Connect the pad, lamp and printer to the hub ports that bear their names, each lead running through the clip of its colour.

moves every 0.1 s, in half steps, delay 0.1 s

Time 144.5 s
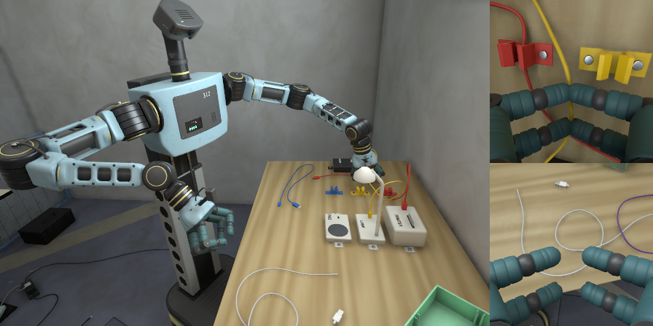C526 R474610375561574473459500409016t519484609i519516609m481516609r481484609e365554393 L599645486521597493404522518000t519504610i519493611m481494611r481505610e544570549

L476464491481510487500
L468470488489508481500i500512491m500513490r500489492
L464486488500502480500i500511491m500512490r500490492
L464502488509496481500
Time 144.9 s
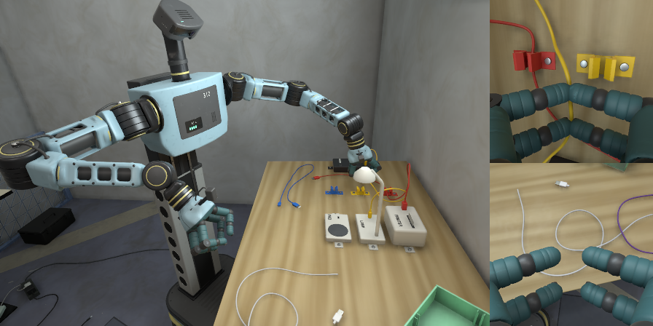C526 R474610376561574473459500409016t519484609i519516609m481516609r481484609e365554393 L596640484529594483408532521000t519504610i519493611m481494611r481505610e543569558

L472512491514492487500
L480514494514492491500
hold
hold
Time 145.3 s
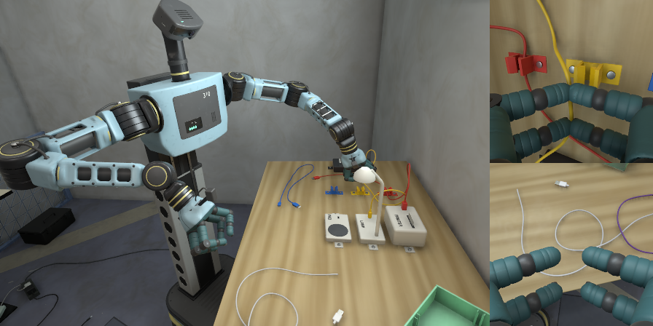C526 R474610375561574473459500409016t519484609i519516609m481516609r481484609e365554393 L592641483536593490409537520000t519504610i519493610m481494611r481505610e543569557

hold
L498498501
hold
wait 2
L499504498
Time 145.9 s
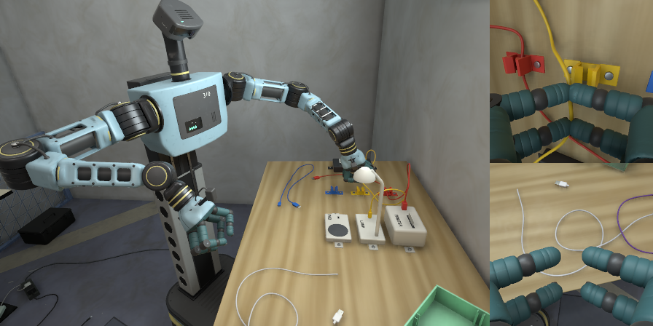C526 R474610375561574473459500409016t519484609i519516609m481516609r481484609e365554393 L591642483537593492409538520000t519504610i519493610m481494611r481505610e543570556

L497512495
L496522486
L494530483
L493532481500500500500
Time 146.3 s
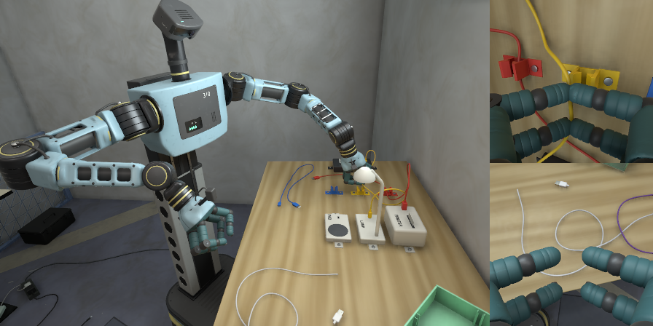C526 R474610375561574473459500409016t519484609i519516609m481516609r481484609e365554393 L591644482537593492409537520000t519504610i519493610m481494611r481505610e543571555

L496530486
L497528493
L497526499
L498524501500500500500e501504488
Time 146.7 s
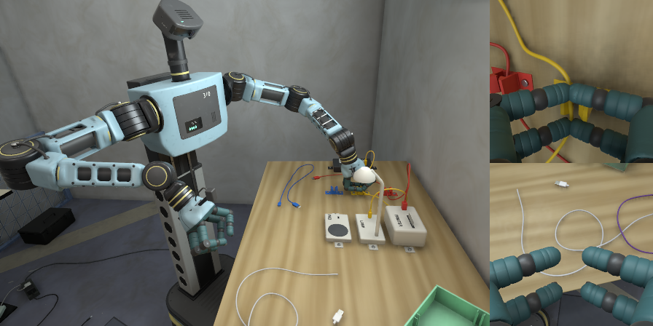C526 R474610375561574473459500409016t519484609i519516609m481516609r481484609e365554393 L591649479536593492409537520000t519504610i519493610m481494611r481505610e543573551

L499522503i500512491
L502522504t500491493i500514489m500514488r500488490
L503516501t500492494i500513490m500513489
Lt500493495i500511492m500512491r500490493
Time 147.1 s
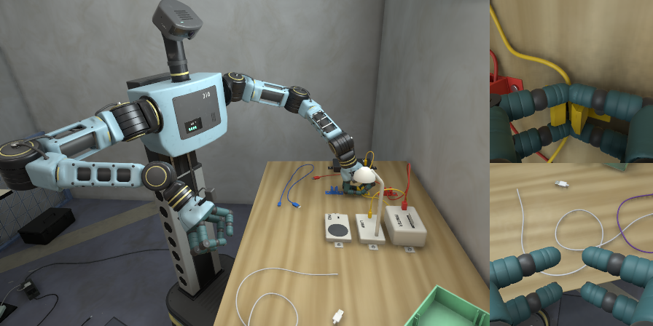C526 R474610375561574473459500409016t519484609i519516609m481516609r481484609e365555393 L591653479536593492409537520000t519504610i519493610m481494611r481505610e543574550

hold
L497500503
L499500503r500490492
hold
Lt500492494i500512491m500513490r500489491
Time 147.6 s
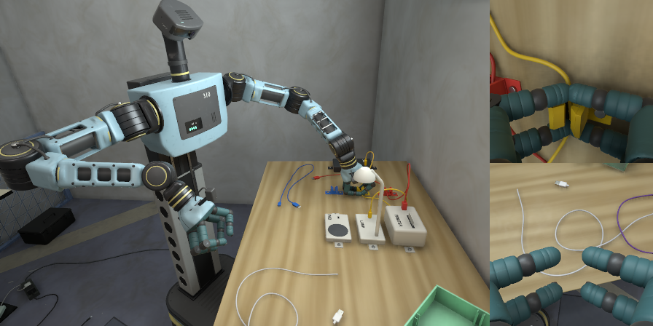C526 R474610375561574473459500409016t519484609i519516609m481516609r481484609e365555393 L591653479536593492409537520000t519504610i519493610m481494611r481505610e543574550

L501500502i500512492m500512491r500490492
L504500500
hold
L504500500i500512491m500513490r500489491
Lt500493494m500512490r500490492
hold
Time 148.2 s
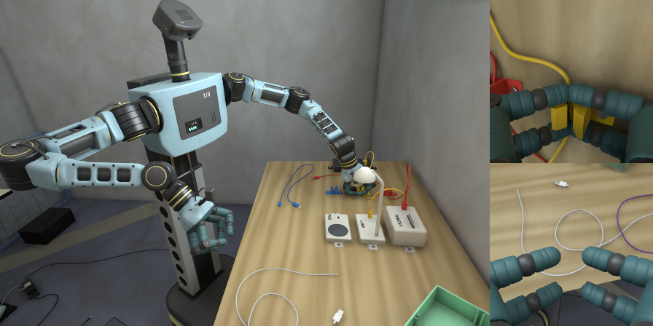C526 R474610375561574473459500409016t519484609i519516609m481516609r481484609e365555393 L591654479536593492409537520000t519504610i519493610m481494611r481505610e543574549

hold
L499496503t500492494
L497494503t500497496i500507494m500507493r500494494
L497492503t500506498i500498497m500497496r500504497
L496492502t500512499i500491499m500490498r500510499
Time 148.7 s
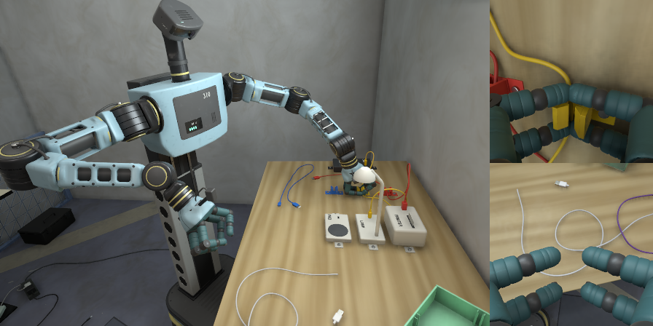C526 R474610375561574473459500409016t519484609i519516609m481516609r481484609e365555393 L591653479536593492409537520000t519504610i519493610m481494611r481506610e543574549

Lm500489499r500511500
Lt500509500i500491500r500510501
Lt500504500i500494500m500496500r500507500
Li500495500r500505500
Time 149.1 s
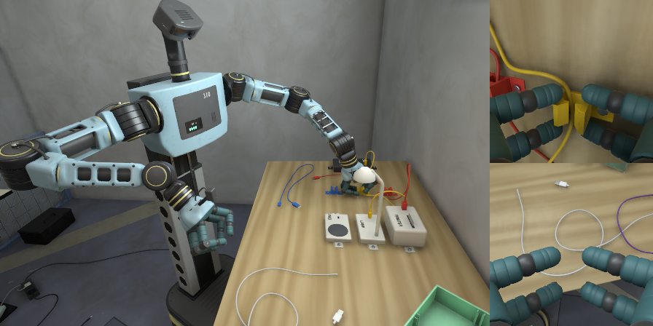C526 R474610375561574473459500409016t519484609i519516609m481516609r481484609e365555393 L591652479536593492409537520015t519516609i519485609m481484609r481516609e543574550

Li500498500r500501500
Li500501500r500499500
L499498503t500501500i500501500m500498500r500499500
L497494503
L493486503
L488474503i500499500
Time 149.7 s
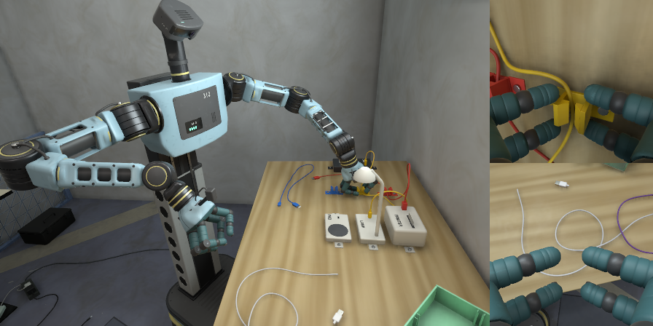C526 R474610375561574473459500409016t519484609i519516609m481516609r481484609e365555393 L591652479536593492409537520019t519517609i519483609m481483609r481518609e543574550

L480462505500506504500
L470454507502514508500
L459452508501528513500
L449456508503542516500
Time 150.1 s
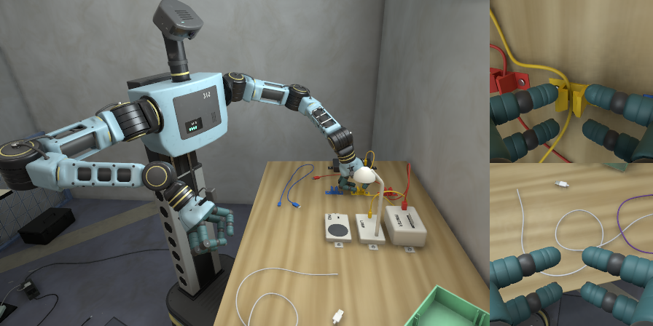C526 R474610375561574473459500409016t519484609i519516609m481516609r481484609e365555393 L588647480535593491409536522020t519518609i519482609m481482609r481518609e543572553

L443464506507554519500
L440472503507562519500
L438478500508568518500
L437484498508570514500
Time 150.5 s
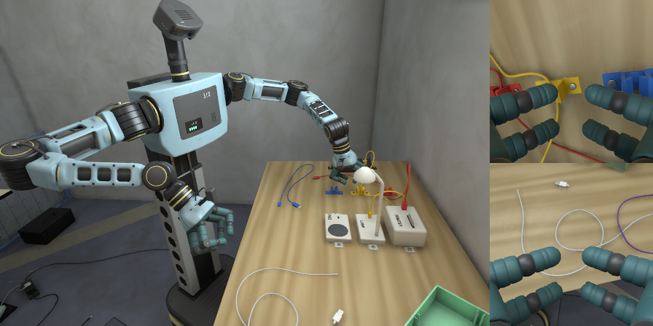C526 R474610375561574473459500409016t519484609i519516609m481516609r481484609e365555393 L581641480525596487414528543020t519518609i519482609m481482609r481518609e543568559

L439486497509572511500e502488504
L438490495510572507500e502490499
L438492493510572507500e503490497
L439494493509572505500
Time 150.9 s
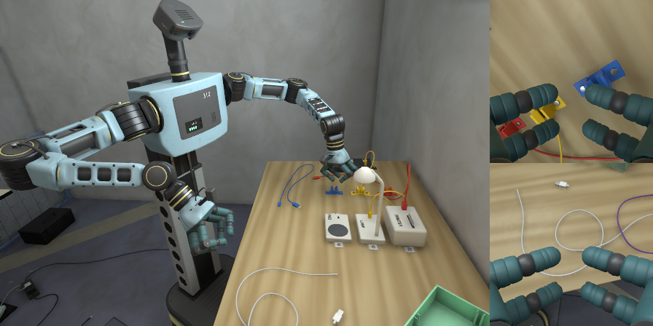C526 R474610375561574473459500409016t519484609i519516609m481516609r481484609e365555393 L569638480510598485441518578020t519518609i519482609m481482609r481518609e543566560

L439496493508572503500
L438498493507572501500
L435500492509572500500
L435500492509572500500
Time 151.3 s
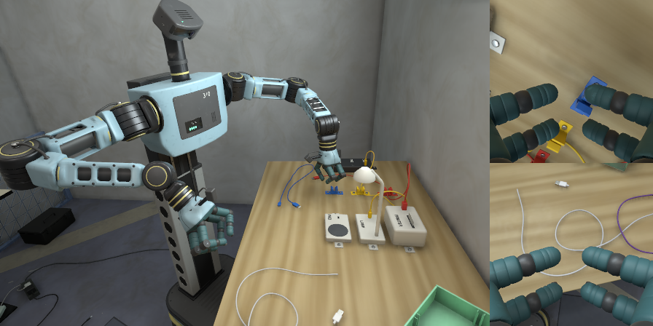C526 R474610375561574473459500409016t519484609i519516609m481516609r481484609e365554393 L560638479503599487473514595020t519518609i519482609m481482609r481518609e543566560

L433500493508572498500
L430502492506572499500
L427504494508572498500
L425506495508570498500e505502473
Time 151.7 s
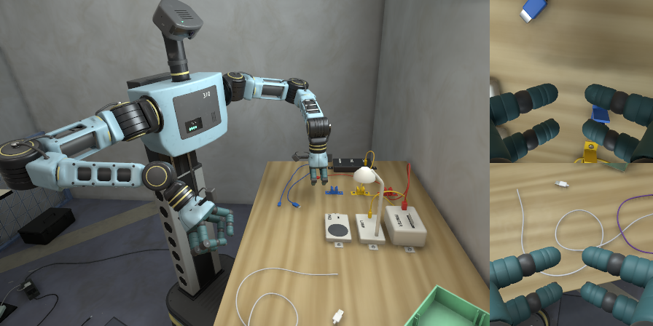C526 R474610375561574473459500409016t519484609i519516609m481516609r481484609e365554393 L548638477499600491520509598020t519518609i519482609m481482609r481518609e543567557

L423508496507570497500e506498471
L419508496507570497500e505502469
L420508497505568497500
L425508499505562497500
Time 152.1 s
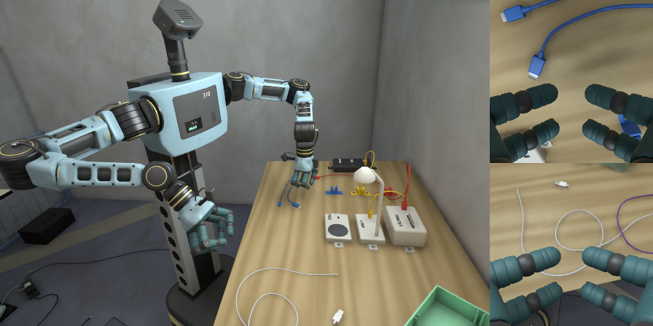C526 R474610375561574473459500409016t519484609i519516609m481516609r481484609e365554393 L535639476498600497557504582020t519518609i519482609m481482609r481518609e544567553

L436508501505550497500
L454506501503536497500
L470504503502522499500
L486502502
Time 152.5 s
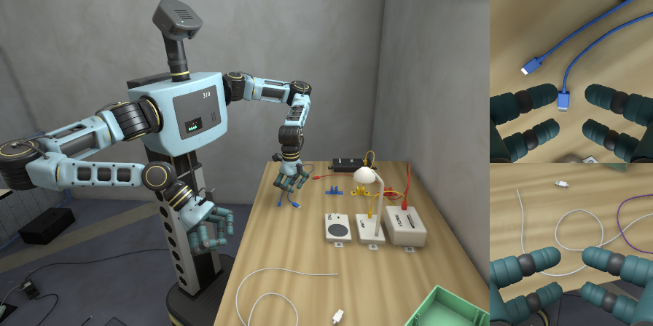C526 R474610375561574473459500409016t519484609i519516609m481516609r481484609e365554393 L524640476499600500579501561020t519518609i519482609m481482609r481518609e545568548

L494500501500504500500
hold
hold
hold
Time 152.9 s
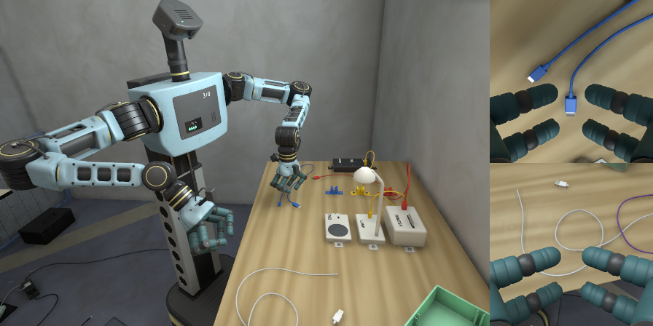C526 R474610375561574473459500409016t519484609i519516609m481516609r481484609e365554393 L522641476500600500583500556020t519518609i519482609m481482609r481518609e545569547

L500504504500504500500
L500512504500512500500
L501526506500522500500
L501538506500532500500
L502544508500534500500
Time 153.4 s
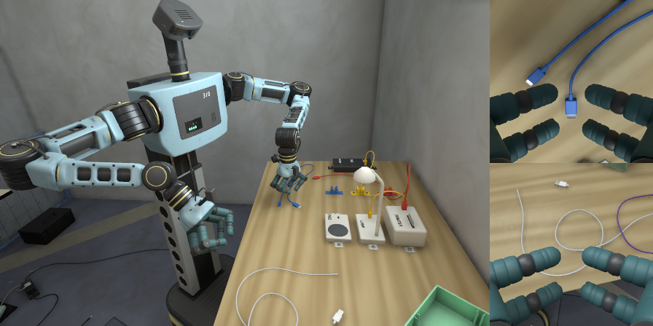C526 R474610375561574473459500409016t519484609i519516609m481516609r481484609e365554393 L522643476500600500586500551020t519518609i519482609m481482609r481518609e544569547

L503548507500530500500
L503544505497520499500
L500540504497512499500
L499530503
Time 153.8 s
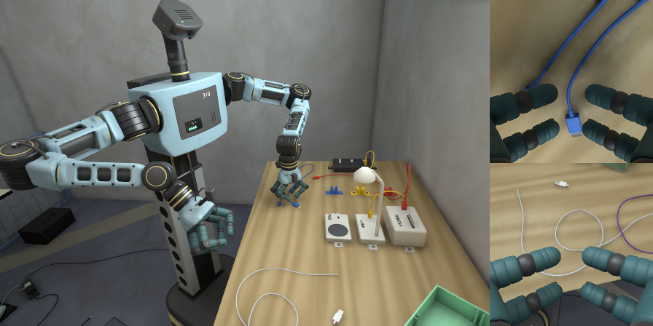C526 R474610375561574473459500409016t519484609i519516609m481516609r481484609e365554393 L523650477500600501594500535020t519518609i519482609m481482609r481518609e544572547

L499520503
L499512503500500500500
hold
hold
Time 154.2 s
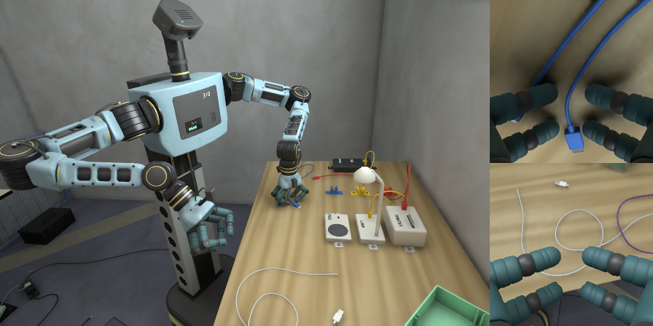C526 R474610375561574473459500409016t519484609i519516609m481516609r481484609e365554393 L523655477500600500594500533020t519518609i519482609m481482609r481518609e543573547

hold
L499500503497500499500t500496500i500505500m500505500r500495500
L499498503495500498500
Lt500496500
Lt500496500i500504500m500505500r500495500
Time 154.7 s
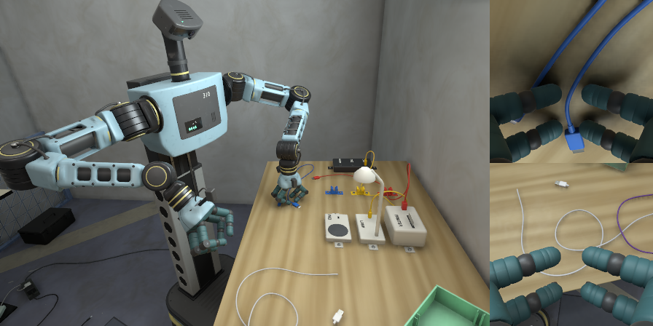C526 R474610375561574473459500409016t519484609i519516609m481516609r481484609e365554393 L522655477500600498594500533013t519515608i519485609m481485609r481514609e543573547

Lt500496500i500504500m500505500r500495500
Lt500496500i500504500
Lt500496500i500504500m500505500r500495500
Lt500496500i500504500m500505500r500495500
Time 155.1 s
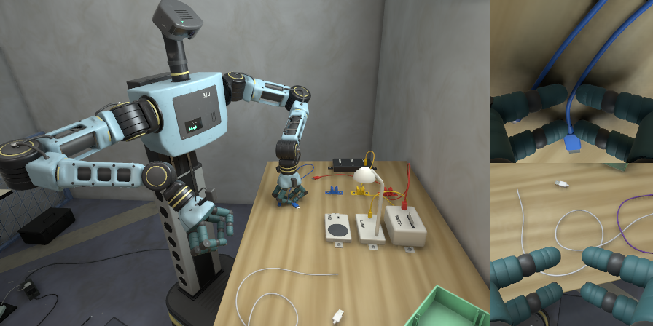C526 R474610375561574473459500409016t519484609i519516609m481516609r481484609e365554393 L522654477501600498594500533005t519510609i519490609m481490609r481509609e543573548

Lt500496500i500504500m500505500
Lt500496500i500504500m500500501r500500501
Lt500495501i500504501m500499500r500501500
Lt500495500i500505500
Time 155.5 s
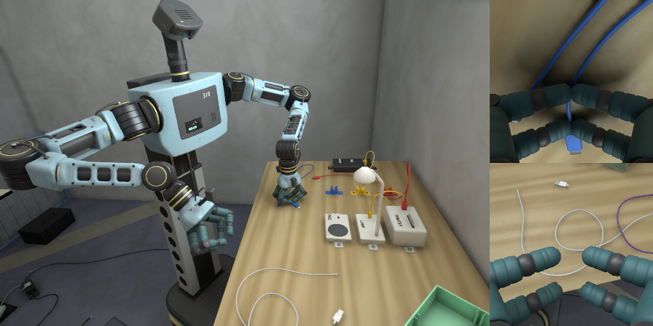C526 R474610375561574473459500409016t519484609i519516609m481516609r481484609e365554393 L522654477501600498594500533000t519506609i519493609m481492610r481507610e543573548

Lt500495499m500500499
Lt500497497i500505496m500505497r500495497
Lt500496496i500507495m500507496r500493496
Li500507494m500507496r500493496
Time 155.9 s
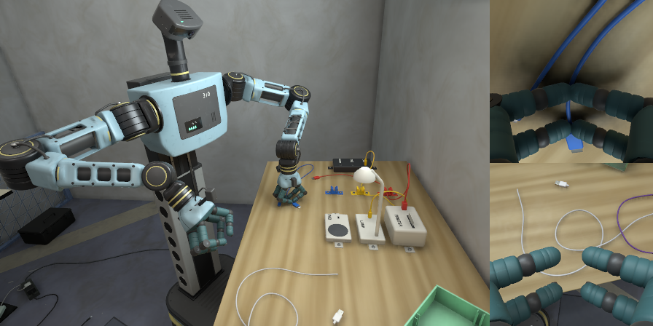C526 R474610375561574473459500409016t519484609i519516609m481516609r481484609e365554393 L523654477501600498594500533000t519505610i519493610m481493609r481507609e543573548

Lt500495496
Li500508494m500506496r500494496
Lm500507495r500493495
Lt500494496i500509494
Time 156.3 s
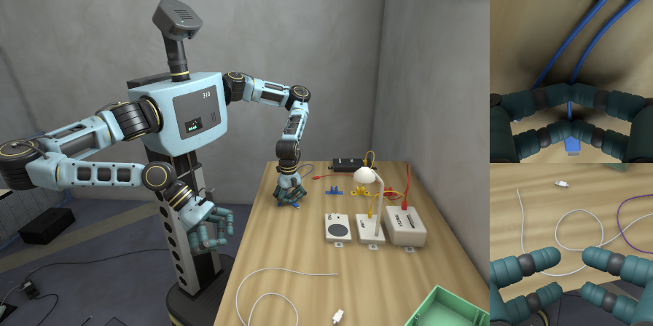C526 R474610375561574473459500409016t519484609i519516609m481516609r481484609e365554393 L522654477501600498594500533000t519505610i519494610m481494609r481506609e543573548

L498498501t500494495i500509493m500508494r500492494
L498496501i500510493
L498486501t500493494i500511492m500509493r500491493
L499476503t500494495i500510493m500508494r500492494
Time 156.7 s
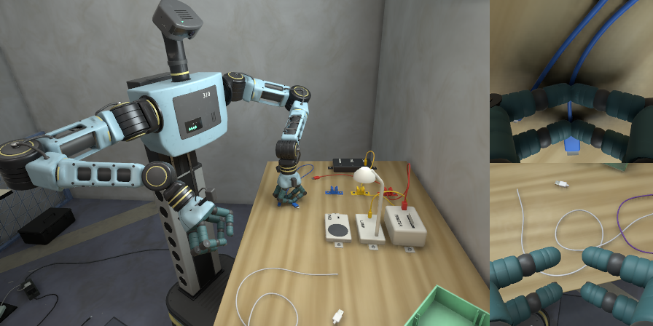C526 R474610375561574473459500409016t519484609i519516609m481516609r481484609e365554393 L522654477501600498594500533000t519505610i519494610m481494609r481506609e543573548

L502464504500496500500
L503456503501492502500e507476506
L507454506503482507500
L510460507505470511500
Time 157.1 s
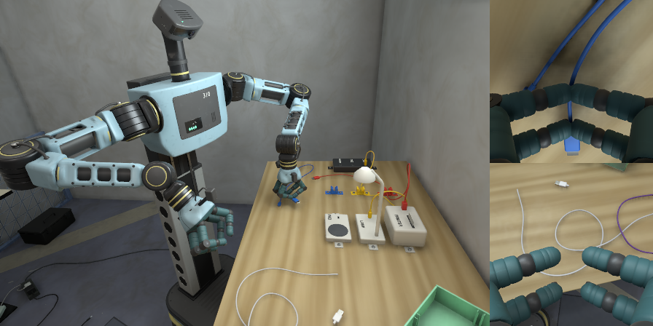C526 R474610375561574473459500409016t519484609i519516609m481516609r481484609e365554393 L523648477500600498593500536000t519505610i519494610m481494609r481506609e544571549

L516470510507458515500
L519480513508448518500
L519486513509444520500
L522490514509442520500
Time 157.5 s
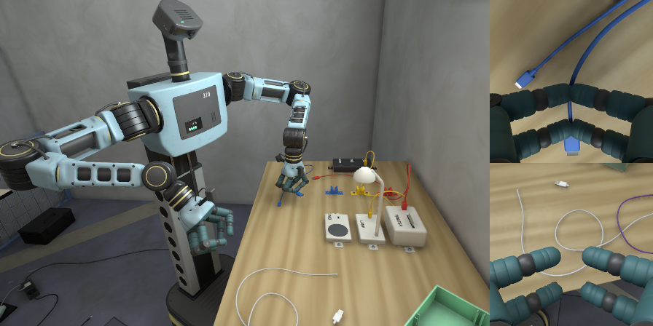C526 R474610375561574473459500409016t519484609i519516609m481516609r481484609e365555393 L525643479492600501582506557000t519505610i519494610m481494609r481506609e544568551

L522490514509440520500
L522490514509440520500
L521490517511440519500
L521492517511440519500
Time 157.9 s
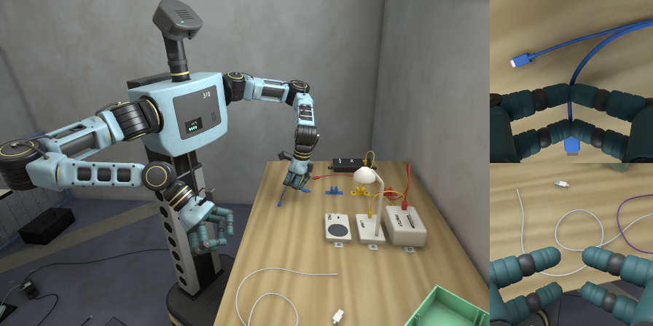C526 R474610375561574473459500409016t519484609i519516609m481516609r481484609e365555393 L529642481480598501556511582000t519505610i519494610m481494609r481506609e544568554

L521492517510440522500
L523492516510440522500
L522490514509442520500t500493494i500511491m500510492r500490492
L523490516509442520500t500494495i500510493m500508494r500492494e497490521
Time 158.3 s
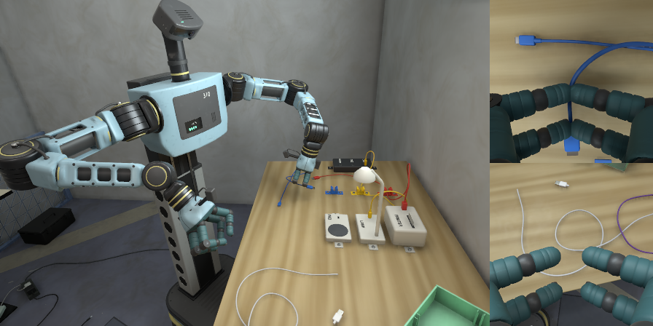C526 R474610375561574473459500409016t519484609i519516609m481516609r481484609e365555393 L532640483468595498523510597000t519505610i519494610m481494609r481506609e543568558

L521490517509442520500
L521490517509440520500
L523490516507440519500
L523490516502440519500
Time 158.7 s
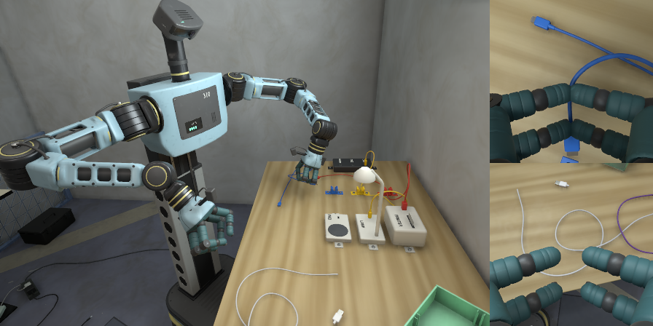C526 R474610375561574473459500409016t519484609i519516609m481516609r481484609e365555393 L536639486459591491488505599000t519505610i519494610m481494609r481506609e542567562

L524490518497440517500
L526488519491440515500
L529488520488440512500
L529486520483440512500
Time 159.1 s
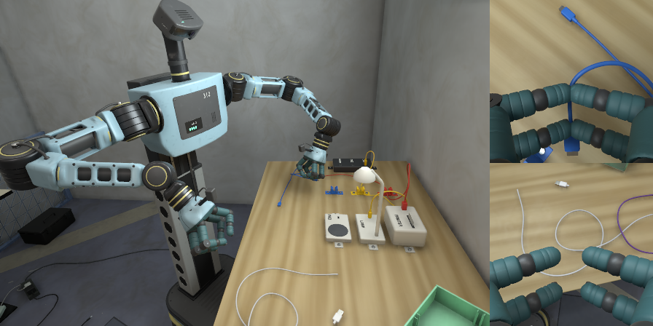C526 R474610375561574473459500409016t519484609i519516609m481516609r481484609e365555393 L539637487456587477458503591000t519505610i519494610m481494609r481506609e539566569

L528486518483440510500
L528486518483438510500
L528488518483440510500
L529486520483438510500
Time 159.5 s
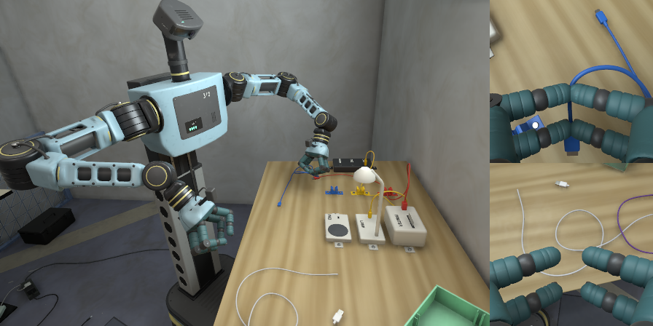C526 R474610375561574473459500409016t519484609i519516609m481516609r481484609e365555393 L545635490464580452426507567000t519505610i519494610m481494609r481506609e534562580

L528486518483440510500
L528486518483440510500
L528488518483440510500
L528488518483438510500
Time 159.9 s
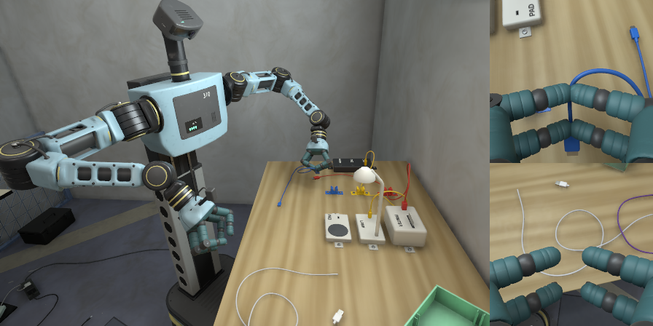C526 R474610375561574473459500409016t519484609i519516609m481516609r481484609e365555393 L550632492479573434407507537000t519505610i519494610m481494609r481506609e529558587

L528488518483438510500
L532484521482440508500
L541480527484442508500
L553474535485442505500
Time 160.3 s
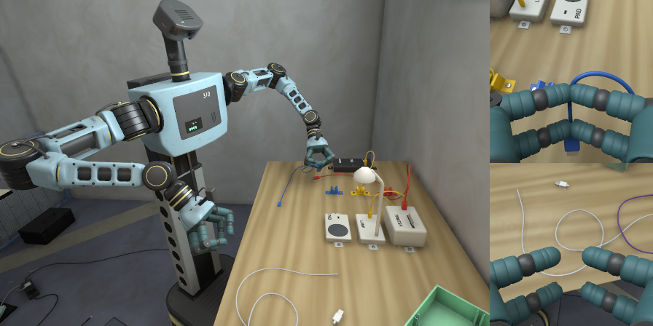C526 R474610375561574473459500409016t519484609i519516609m481516609r481484609e365555393 L556630495501565424400503501000t519505610i519494610m481494609r481506609e524554593

L566468542489444505500
L573464548493446503500
L574464550498450505500
L567468546500454504500
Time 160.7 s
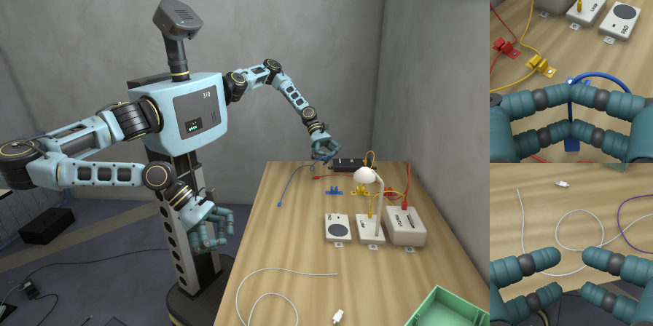C526 R474610375561574473459500409016t519484609i519516609m481516609r481484609e365555393 L568625502524561424405499469000t519505609i519494610m481494609r481506609e519549596

L556474540501458502500
L541480527500464500500e526418461
L531484519497468499500i500510492r500491493e535416447
L529488515495466494500t500493494m500509493e537426441
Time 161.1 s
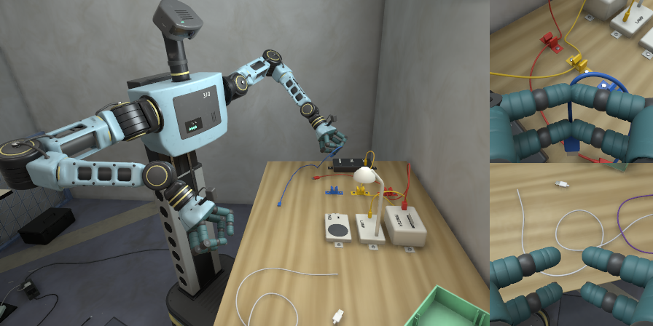C526 R474610375561574473459500409016t519484609i519516609m481516609r481484609e365554393 L578621509540562433415498447000t519505610i519494610m481494609r481506609e520539594

L533492520492460488500t500494495m500508494r500492494e534448445
L528496522494466487500e524470461
Lr500491493
Lt500493494m500509493
